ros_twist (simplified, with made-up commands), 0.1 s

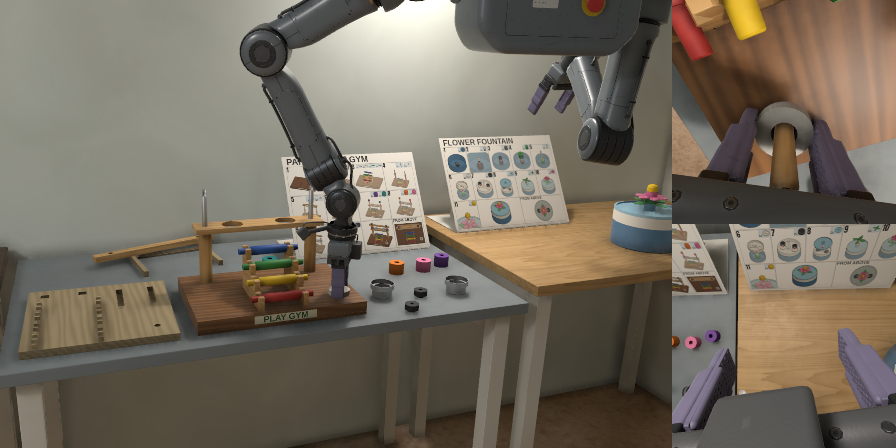R 408 -257 435, 47 17 -87, 34 -94 0, 94. L 133 356 47, 0 1 -100, 94 -34 0, 47. Base. Camera -1279 653 615, 94 -19 -28, -19 -98 3

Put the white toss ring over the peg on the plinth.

right_twist: {linear: {x: 0.000, y: 0.000, z: 0.000}, angular: {x: 0.00, y: 0.00, z: 0.00}}
right_gripper: {position: 0.094}
left_twist: {linear: {x: 0.008, y: 0.001, z: -0.005}, angular: {x: 0.00, y: 0.00, z: 0.00}}
left_gripper: {position: 0.037}
cmd_vel: {linear: {x: 0.000, y: 0.000}, angular: {z: 0.00}}
